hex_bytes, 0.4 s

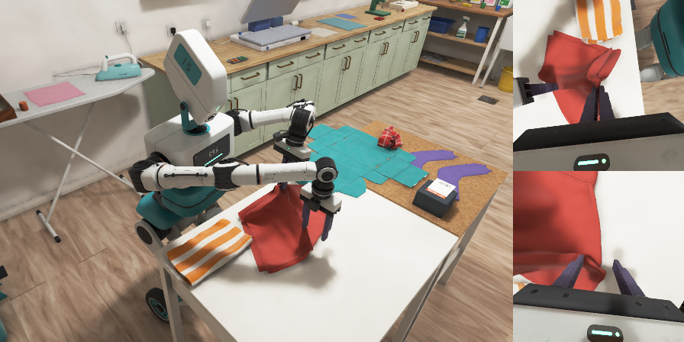R 228 877 870, 0 100 1, 73 0 -68, 71. L 119 799 1020, -18 97 -16, -69 -1 72, 6. Base. Camera 1099, 2 59 81, 100 -3 0

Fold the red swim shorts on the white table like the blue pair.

7C57F79E47FB7FF812725800800800800800800F73800800800
